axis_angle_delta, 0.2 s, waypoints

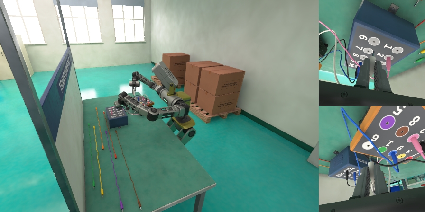R 319 -358 199, 32 55 -77, -87 50 0, 10. L 530 -84 171, 10 -56 -83, 98 18 0, 10. Base. Camera 734 1214 858, -37 -81 -46, -91 41 2

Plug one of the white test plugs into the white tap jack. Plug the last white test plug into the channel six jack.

right position: 0.0 0.0 -2.0; rotation: -0.69 0.70 0.19 0.2; gripper: 0.0
left position: 0.0 0.0 -2.0; rotation: -0.30 -0.65 -0.70 0.1; gripper: 0.0
base: 0.0 0.0 0.0
